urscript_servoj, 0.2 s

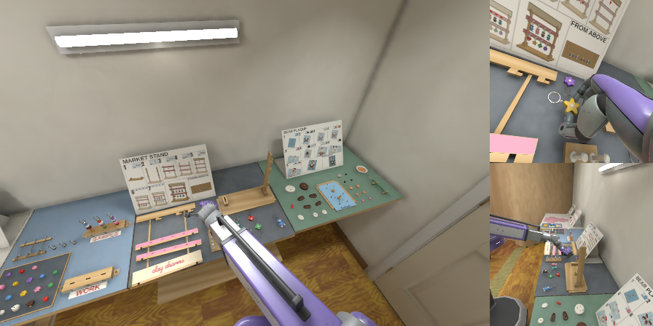R joints -37 72 83 -21 -36 53, 600 391 19, 0 22 -97, 100 4 1, 10, tips 17 26 104, 17 69 105, 7 34 76, -8 30 68, -17 30 61. Torso joints 689. Base. Camera 63 175 877, 74 2 -67, 2 -100 0
servoj([-0.6540, 1.2597, 0.083, -0.3695, -0.6221, 0.9196])
rq_move(228)
set_thumb([0.017, 0.026, 0.104])
set_index([0.017, 0.069, 0.105])
set_middle([0.007, 0.034, 0.076])
set_ring([-0.008, 0.030, 0.068])
set_little([-0.017, 0.030, 0.061])
set_torso([0.689])
set_base([0.000, 0.000, 0.0000])

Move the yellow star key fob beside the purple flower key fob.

servoj([-0.6753, 1.2277, 0.083, -0.3748, -0.6019, 0.9147])
rq_move(255)
set_thumb([0.017, 0.029, 0.103])
set_index([0.017, 0.067, 0.104])
set_ring([-0.009, 0.030, 0.067])
set_little([-0.016, 0.031, 0.062])
